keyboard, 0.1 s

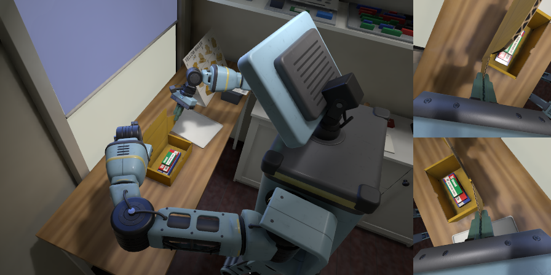R -74 836 869, -36 86 -37, -75 -3 65, 2. L -191 824 604, 0 96 27, 99 3 -13, 2. Base. Camera 987, 6 74 67, 100 -8 0

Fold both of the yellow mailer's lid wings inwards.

R> d4 s6 e8 x2 L> d6 q8 x2
